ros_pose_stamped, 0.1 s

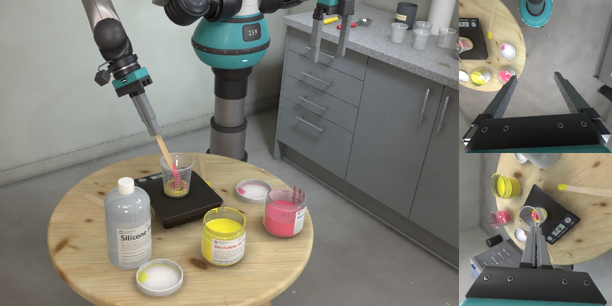R 252 -417 186, 47 19 -86, -80 -32 -51, 1. L 400 -36 349, 0 0 -100, 0 100 0, 80. Camera 1187 -949 744, -68 55 -50, 60 80 5
right_pose: {position: {x: 0.2524, y: -0.4167, z: 0.1865}, orientation: {x: -0.800, y: 0.539, z: -0.148, w: 0.220}}
right_gripper: {position: 0.0006}
left_pose: {position: {x: 0.3996, y: -0.0363, z: 0.3486}, orientation: {x: -0.001, y: 1.000, z: 0.000, w: 0.000}}
left_gripper: {position: 0.0800}

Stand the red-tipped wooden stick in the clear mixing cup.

right_gripper: {position: 0.0296}
